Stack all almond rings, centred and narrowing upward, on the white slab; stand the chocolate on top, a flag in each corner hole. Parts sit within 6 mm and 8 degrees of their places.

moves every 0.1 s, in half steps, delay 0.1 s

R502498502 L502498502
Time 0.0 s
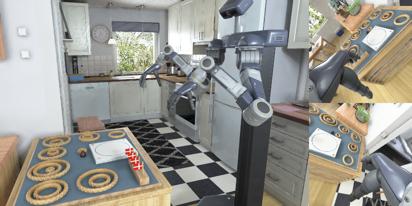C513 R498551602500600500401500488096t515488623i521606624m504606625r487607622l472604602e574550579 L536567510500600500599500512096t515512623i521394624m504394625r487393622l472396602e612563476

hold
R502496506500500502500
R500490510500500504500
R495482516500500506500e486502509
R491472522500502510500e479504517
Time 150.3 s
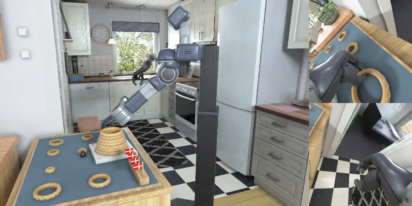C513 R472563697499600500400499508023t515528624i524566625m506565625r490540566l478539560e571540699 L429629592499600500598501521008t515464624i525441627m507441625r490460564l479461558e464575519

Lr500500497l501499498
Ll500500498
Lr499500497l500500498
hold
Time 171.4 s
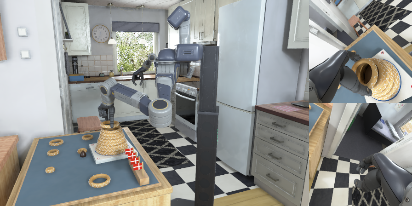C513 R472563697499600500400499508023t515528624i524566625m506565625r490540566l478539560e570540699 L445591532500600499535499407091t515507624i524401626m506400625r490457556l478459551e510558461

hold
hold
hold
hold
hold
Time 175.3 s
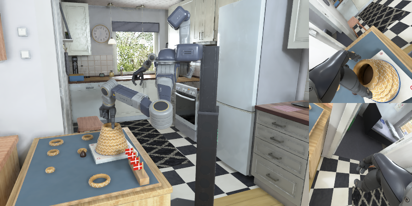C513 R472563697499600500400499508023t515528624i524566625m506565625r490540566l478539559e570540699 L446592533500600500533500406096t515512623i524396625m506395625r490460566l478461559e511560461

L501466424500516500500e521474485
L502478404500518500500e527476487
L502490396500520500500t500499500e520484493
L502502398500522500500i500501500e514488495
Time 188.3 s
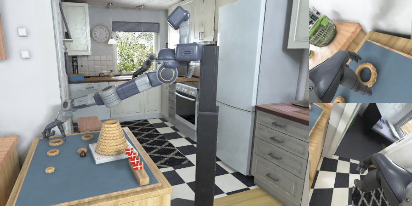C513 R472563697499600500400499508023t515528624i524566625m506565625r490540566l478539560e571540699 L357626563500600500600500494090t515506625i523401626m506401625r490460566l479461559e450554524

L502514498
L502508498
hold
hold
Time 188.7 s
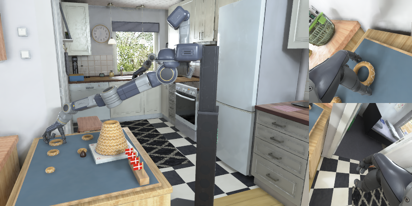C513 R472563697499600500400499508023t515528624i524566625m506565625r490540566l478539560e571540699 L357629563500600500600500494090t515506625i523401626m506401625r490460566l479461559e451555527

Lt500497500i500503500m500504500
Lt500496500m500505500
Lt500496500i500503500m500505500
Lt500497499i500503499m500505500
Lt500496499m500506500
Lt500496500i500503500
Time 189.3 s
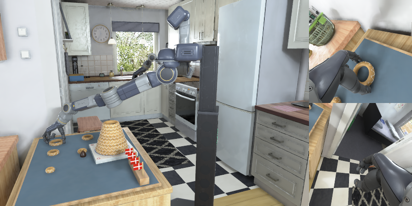C513 R472563697499600500400499508023t515528624i524566625m506565625r490540566l478539560e571540699 L357629563500600500600500494080t515500624i523406625m506404625r490460566l479461559e451555527

Lt500494500i500506500m500506500
Lt500493500
Lt500499500i501500500m500506500
Li500499500
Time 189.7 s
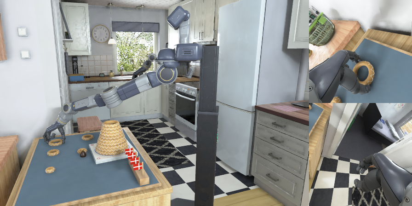C513 R472563697499600500400499508023t515528624i524566625m506565625r490540566l478539560e571540699 L357629563500600500600500494073t515497624i524409625m506408625r490460566l479461559e451555527

Lt500498500i500502500m500500501
Lt500492500i500505500m500502500r500500499
Lt500486500i500507500m500504500r500500497l501500498
Lt501484500i499508501m500507500
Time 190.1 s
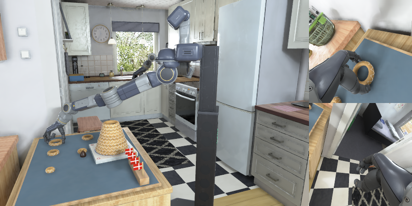C513 R472563697499600500400499508023t515528624i524566625m506565625r490540566l478539560e571540699 L357629563500600500600500494073t515496624i524409625m506408625r490460566l479461559e451555526

L504496498r500500497l501500497
L504486498t501485500i499509501m500508500r500500497
L506470496500502500500r500500497l501500497
L522454491500508500500r500500497
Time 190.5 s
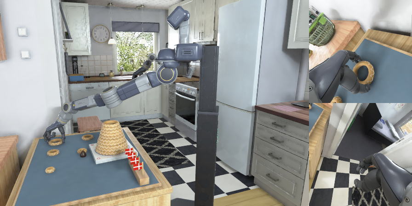C513 R472563697499600500400499508023t515528624i524566625m506565625r490540566l478539560e571540699 L357627563500600500600500494071t515495624i524409626m506409625r490460562l479461556e451555526

L545444484500516500500e507492410
L563442476502522500500r500499497l500500498e520490395
L581440473502530500500e532492391
L589440471500534498500e542494398
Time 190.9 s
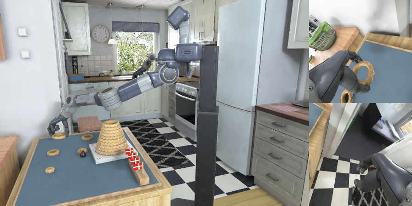C513 R472563697499600500400499508023t515528624i524566625m506565625r490540566l478539560e571540699 L368616559499600500598501481071t515495624i524409626m506409625r491460559l479461553e453553507

L591440472500534498500r499499498l500499499e546492410
L591440472500534498500e547488420
L591442472500534498500e551486426
L591444472500536498500r500499499l500499499e553484432
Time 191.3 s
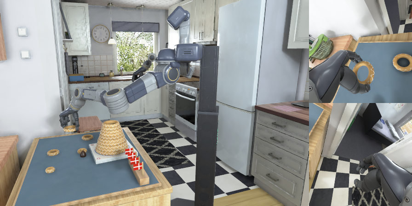C513 R472563697499600500400499508023t515528624i524566625m506565625r490540566l478539560e571540699 L387603553499600500590501457071t515495624i524409626m506409625r490459557l479460552e463551485

L591442470500536498500e554482438
L591442470500536498500e556482444
L593444472500536498500e556482450
L593446472502534498500e558484456
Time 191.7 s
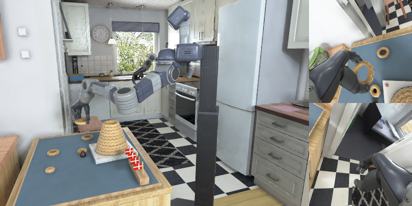C513 R472563697499600500400499508023t515528624i524566625m506565625r490540566l478539560e571540699 L407590546499600499575500434071t515495624i524409626m506409625r490458556l478459551e476548471

L593448472502536498500e560486460
L593460470500536498500
L595480470500536498500
L593500472500536498500
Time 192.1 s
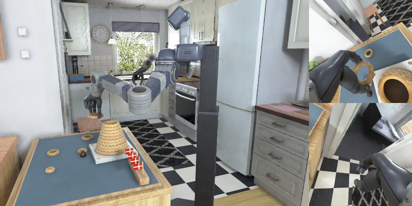C513 R472563697499600500400499508023t515528624i524566625m506565625r490540566l478539560e571540699 L428581539499600500555500417071t515495624i524409626m506409625r490458556l478459551e490545462

L587514473500534500500e571520485
L567516479502528500500e558516490
L545512486502518498500
L522506493500508498500
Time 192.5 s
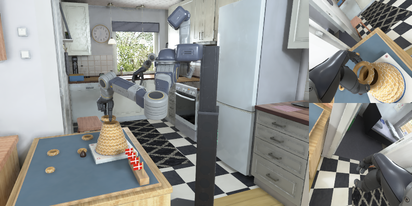C513 R472563697499600500400499508023t515528624i524566625m506565625r490540566l478539560e570540699 L444584534499600500535501406071t515495624i524409626m506409625r490458556l478459551e505550458

hold
hold
hold
L506504498
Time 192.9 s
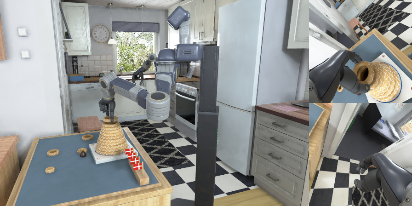C513 R472563697499600500400499508023t515528624i524566625m506565625r490540566l478539560e570540699 L446584534500600500533500406071t515495624i524409626m506409625r490458556l478459551e508550458

L508510496
L504510496
L502508498t501488500i499506500m500505500r500499500l500499500
L502506498t500496500i500502500m500502500l500499500
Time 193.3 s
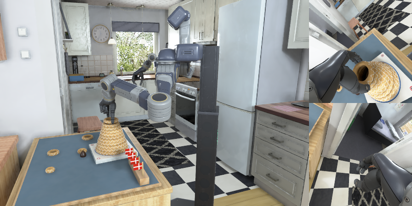C513 R472563697499600500400499508023t515528624i524566625m506565625r490540566l478539560e570540699 L447586533500600500533500406071t515495624i524409626m506409625r490458556l478459551e509552458

Lt500501500i500499500m500499500r500501500l500501500
Lt500502500i500498500m500498500r500501500l500501500
Lt500503500i500497500m500497500
Lt500504500i500496500m500496500
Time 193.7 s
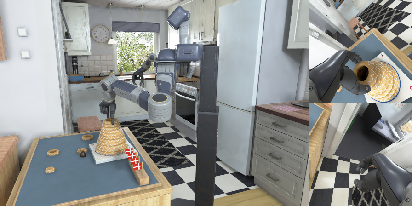C513 R472563697499600500400499508023t515528624i524566625m506565625r490540566l478539560e570540699 L447587533500600500533500406075t515498624i524407625m506407625r490458556l478459551e509552458

Lt500507500i500495500m500495500r500500503l500500503
Lm500496500r500501503l501501503
Lr500501507l501501506
hold
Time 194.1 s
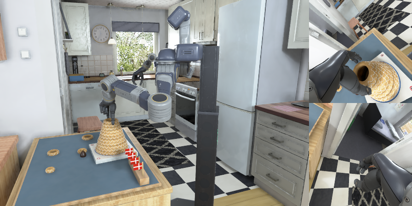C513 R472563697499600500400499508023t515528624i524566625m506565625r490540566l478539560e570540699 L447587533500600500533500406087t515504624i524402625m506403625r490459559l478460553e509552458

Ll501501504
Lr500500502l500500502
Lr500500502
Lr500500502l500500501
hold
L502496500
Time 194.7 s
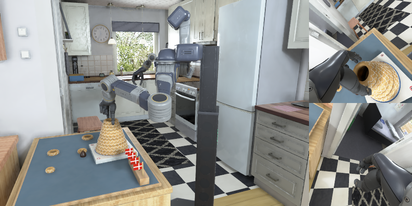C513 R472563697499600500400499508023t515528624i524566625m506565625r490540566l478539560e570540699 L447587533500600500533500406088t515505624i524402625m506402625r490460566l478461559e509552458

L502486500
L500476502500502500500
L485464515500504500500
L467458533500508500500t500496500i500504500m500504500e430470505
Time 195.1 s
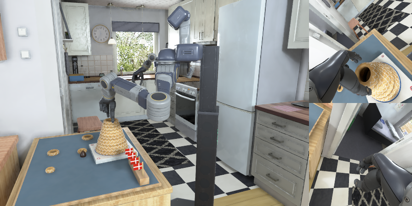C513 R472563697499600500400499508023t515528624i524566625m506565625r490540566l478539560e570540699 L446583534500600500532500405088t515505624i524402625m506402625r490460566l479461559e508551458

L448466552500512500500t500495501i499502500m500502500e403468518
L435482566500516500500t500497500i500502500m500502500e393476534
L433508567502516500500t500496501i500501500m500502500e400490546
L437532564502514500500t500491501i500504501m500504500r500500498l500500498
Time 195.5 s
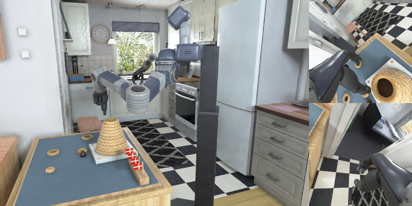C513 R472563697499600500400499508023t515528624i524566625m506565625r490540566l478539560e570540699 L434577546500600500523500403081t515501625i524405626m506404625r490460566l479461559e488545462

L444552558500514500500t500498500i500501500m500501500r499500500l501500500
L448564552500512502500t500503499r500500501
L450572550500512502500r500500501l500500501
L450572550500512502500e454524558
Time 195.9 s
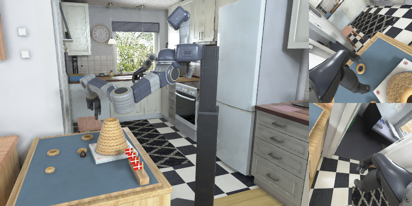C513 R472563697499600500400499508023t515528624i524566625m506565625r490540566l478539560e571540699 L421590559501600500513500401077t515499625i524406626m506406625r490460566l479461559e472548474

L450572550502512502500e456522562
L450572550502512502500e459524568
L452572550500512502500e461524577
L452570548500510502500e463520581
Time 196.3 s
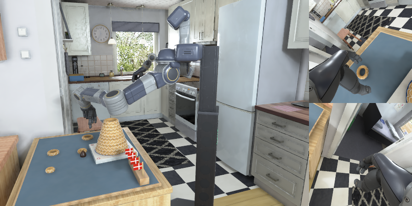C513 R472563697499600500400499508023t515528624i524566625m506565625r490540566l478539560e571540699 L409606571501600500503500400080t515501624i524406626m506406625r490460566l478461560e462554489

L454566544500510502500
L460556538502508502500
L473540527502506502500
L485524513500504502500
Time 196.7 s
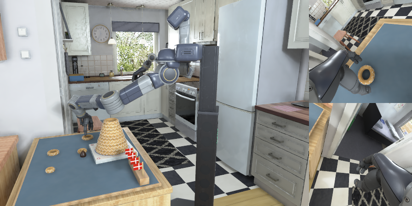C513 R472563697499600500400499508023t515528624i524566625m506565625r490540566l478539560e571540699 L400620581501600500495500400080t515501624i524406626m506406625r490460566l478461560e455557507

L494510504
hold
L502498498
hold
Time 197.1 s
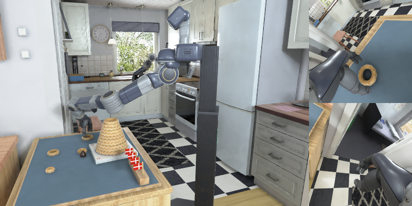C513 R472563697499600500400499508023t515528624i524566625m506565625r490540566l478539560e571540699 L398623583500600500494500400080t515501624i524406626m506406625r490460566l478461560e454558512

hold
hold
L502506498
L502514496
L502520498
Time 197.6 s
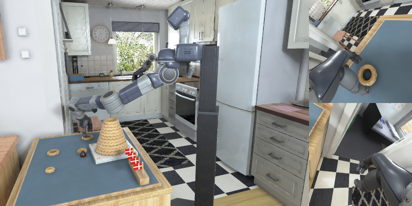C513 R472563697499600500400499508023t515528624i524566625m506565625r490540566l478539560e571540699 L398623583500600500494500400080t515501624i524406626m506406625r490460566l478461560e454558512

L502522498
L502518498
L502514498
hold
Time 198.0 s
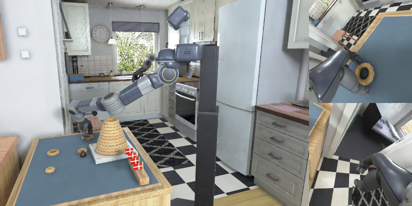C513 R472563697499600500400499508023t515528624i524566625m506565625r490540566l478539560e571540699 L398628582500600500494500400080t515501624i524406626m506406625r490460566l478461560e455560514

L502502498
Lt500495500i500503500m500504500
Lt500494500i500504500m500505500
Lt500494500i500504500m500505500
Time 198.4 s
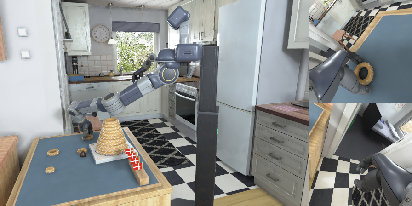C513 R472563697499600500400499508023t515528624i524566625m506565625r490540566l478539560e571540699 L398629582500600500494500400076t515498624i524408626m506408625r490460566l478461560e455561514

Lt500495500i500504500m500505500
Lt500495500i500504500m500505500
Lt500495500i500504500m500505500
Lt500495500i500505500m500505500
Lt500499500i500501500m500501500
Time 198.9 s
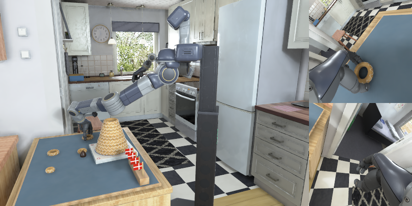C513 R472563697499600500400499508023t515528624i524566625m506565625r490540566l478539560e571540699 L398629583500600500494500400063t515492624i524414625m506413626r490460566l478461560e455561514

Lt500494500i500502500m500502499r500500499l501500499
Lt500488500i499504500m500505499r500500497l501500497
L502496498t501485499i499506500m500506499
L502486498t501487499r500500497l501500497
L504472496500498500500t501487499i500507500m500507499r500500497l501500497
L515452487500496500500e502482460
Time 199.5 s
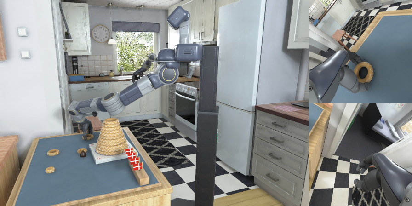C513 R472563697499600500400499508023t515528624i524566625m506565625r490540566l478539560e571540699 L398629582500600500494500400061t515490624i524414625m506414625r490460563l479461557e455561514

L525436473500494500500r500500497l500500498e508478438
L540426460502492500500e519480423
L550424450500490500500r500499497l500499498
L552424446500488500500
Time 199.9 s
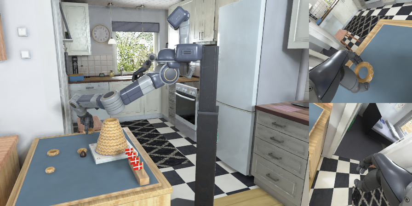C513 R472563697499600500400499508023t515528624i524566625m506565625r490540566l478539560e571540699 L402617579500600500498500400061t515490624i524414625m506414625r490460560l479461554e457557500

L552426448500488498500
L552426448500488498500i499507500r499499499l500499499e537474433
L554428448500488498500e541470436
L554428448500490498500e542472442
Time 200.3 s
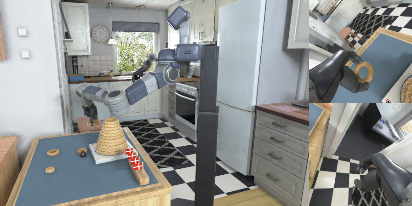C513 R472563697499600500400499508023t515528624i524566625m506565625r490540566l478539560e571540699 L413601567500600500507500400061t515490624i524414625m506414625r490459558l479460552e466552483

L554428448500490500500r500499499l500499499e546472446
L554430446500488500500e550474450
L556434444500486498500e556476452
L562458438500486498500e570488453
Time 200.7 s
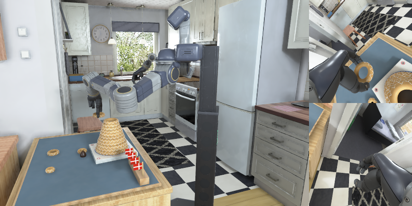C513 R472563697499600500400499508023t515528624i524566625m506565625r490540566l478539560e571540699 L426583554499600500518500402061t515490624i524414625m506414625r490458556l478458551e477546469

L567484433500486500500e588502455
L565504436500486500500e593514464
L556516444500488498500e587518475
L540516460500492498500e565516486
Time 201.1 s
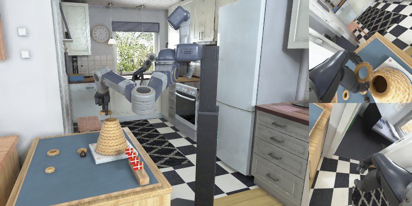C513 R472563697499600500400499508023t515528624i524566625m506565625r490540566l478539560e570540699 L440578540499600500529500404061t515490624i524414625m506414625r490458556l478458551e496546459

L525510475500494498500e540508494
L512506488
hold
hold
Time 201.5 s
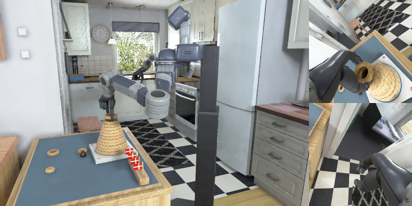C513 R472563697499600500400499508023t515528624i524566625m506565625r490540566l478539560e570540699 L446581533500600501533501406061t515490624i524414625m506414625r490458556l478458551e507548457

hold
L502504498498500502500
L502510496
L502510496
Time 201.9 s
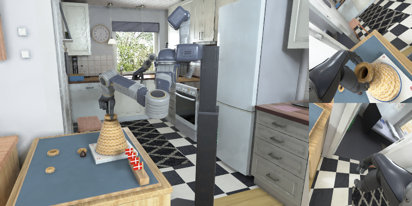C513 R472563697499600500400499508023t515528624i524566625m506565625r490540566l478539560e570540699 L446581533500600500533500406061t515490624i524414625m506414625r490458556l478458551e507548457

L500508498t500490500i499505500m500505500r500499500
Lt500497500i500502500m500502500
L502502500t500501500i500499500m500499500r500501500
Lt500502500i500498500m500498500r500501500
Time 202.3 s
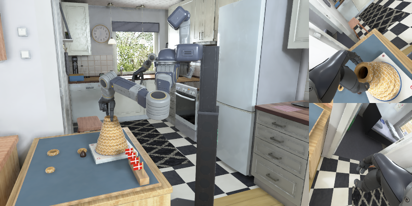C513 R472563697499600500400499508023t515528624i524566625m506565625r490540566l478539560e570540699 L446583533500600500533500406062t515491625i524414625m506414625r490457556l478458551e508550457

Lt500503500i500496500m500496500
Lt500504500i500495500m500496500
Lt500507500i500495500m500495500r500500503l500502504
Lr500501504l500501503
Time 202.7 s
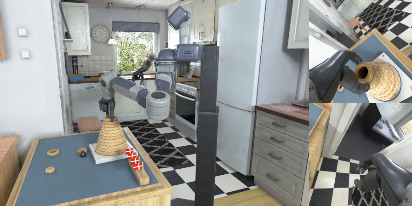C513 R472563697499600500400499508023t515528624i524566625m506565625r490540566l478539560e570540699 L446583533500600500533500406069t515494624i524410626m506410625r490458556l478458551e508550457

Lr500501507l501502506
hold
Lr500500504l500500503
Ll500500502
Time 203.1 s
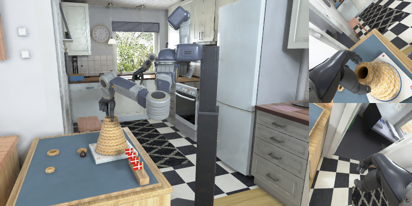C513 R472563697499600500400499508023t515528624i524566625m506565625r490540566l478539560e570540699 L446583533500600500533500406078t515500625i524407626m506407625r490459563l479461557e508550457

Lr500500502l500500502
hold
hold
L502486498
L496472498
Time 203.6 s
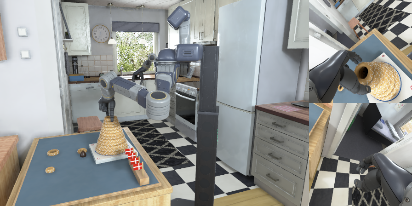C513 R472563697499600500400499508023t515528624i524566625m506565625r490540566l478539560e570540699 L446583533500600500533500406078t515500624i524407626m506407625r490459566l479461559e508550457

L474466497502494500500
L444470496502488500500t500496500i500504500m500504500
L422496495500486500500t500497500i500501500m500502500e446484510
L408526492500484500500t500492500i500503500m500504500r500500498l500500498e447494514
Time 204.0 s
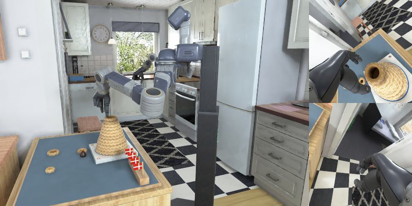C513 R472563697499600500400499508023t515528624i524566625m506565625r490540566l478539560e570540699 L437577533500600500539501408074t515498624i524409626m506409625r490459566l479461559e502547458

L406546490500482500500t500499500i500501500m500501500r500501500l501500500e449508520
L412554493500482502500t500494500i500504500m500504500r500500499l501500500e453518524
L414558493500482502500t500502500i500501500m501500500r500500501l500500501e455520526
L414560493500482502500e453518530
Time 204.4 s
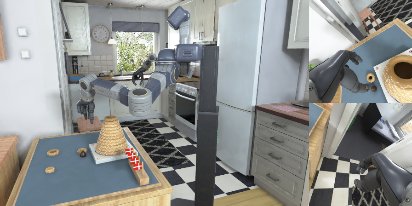C513 R472563697499600500400499508023t515528624i524566625m506565625r490540566l478539560e570540699 L416587531500600500551500414066t515493625i524411626m506412625r490460565l479461559e490547462

L412562493500482502500m500499500
L412562493498482502500
L414562493498482502500
L416562493500484502500e450516546
